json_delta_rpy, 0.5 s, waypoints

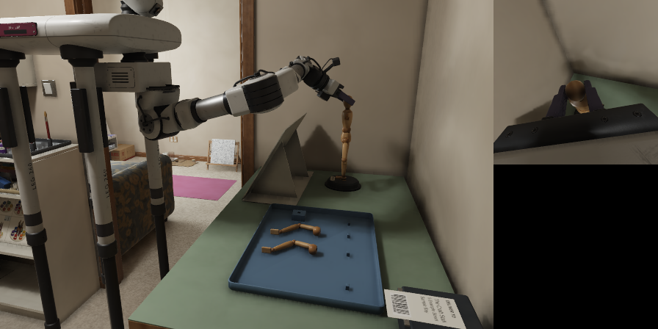R 793 377 335, 73 44 -52, 49 -87 -5, 32. Base. Camera 786 -991 477, -25 93 -28, 96 26 -1

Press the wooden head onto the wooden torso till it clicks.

{"arm": {"position": {"x": 1.9, "y": 0.4, "z": 0.3}, "rotation": {"roll": -0.9, "pitch": 1.3, "yaw": 0.0}, "grip": 0.00}, "base": {"forward": -0.1, "left": 0.0, "turn_left": 0.0}}
